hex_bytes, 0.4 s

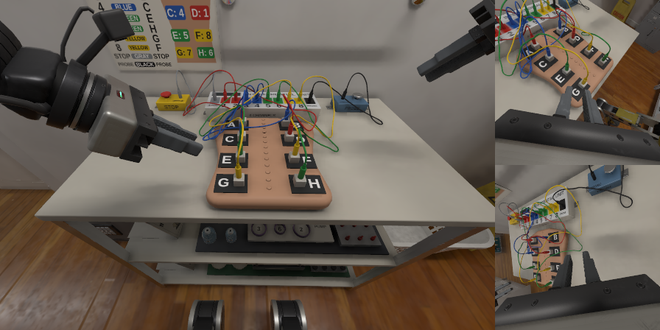R 362 127 382, -44 82 36, 90 42 13, 20. L -92 183 227, 62 70 34, 48 0 -88, 20. Base. Head 0 46. Camera 345, 0 72 70, 100 0 0

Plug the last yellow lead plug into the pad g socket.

800800800800800800D046D465445C9DA6B25EBD05800800800800800
